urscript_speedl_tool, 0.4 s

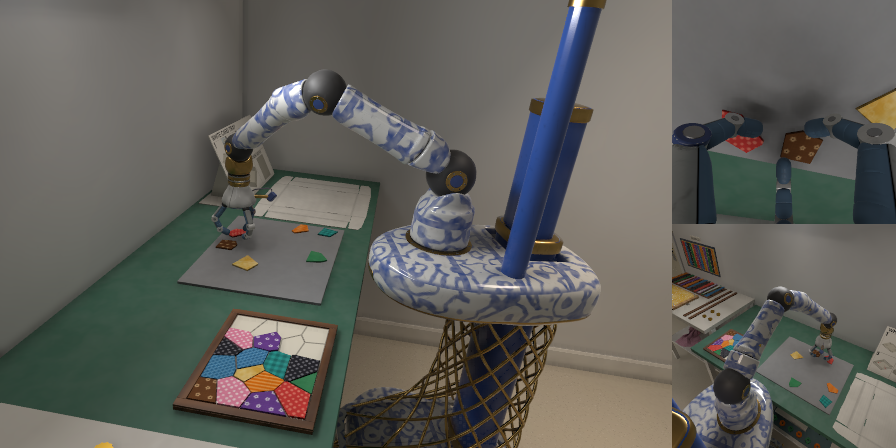R -228 561 1175, 1 100 -2, -37 -2 -93, 50, tips 0 -33 134, 28 16 134, -29 16 134. Base. Camera 594, 3 40 92, 100 -9 0

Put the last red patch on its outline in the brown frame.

speedl(in_tool([-0.088, -0.107, 0.014, 0.00, 0.00, 0.28]), a=5)
rq_move(165)
set_thumb([0.000, 0.000, 0.000])
set_index([0.000, 0.000, 0.000])
set_middle([0.000, 0.000, 0.000])
set_base([0.000, 0.000, 0.000])
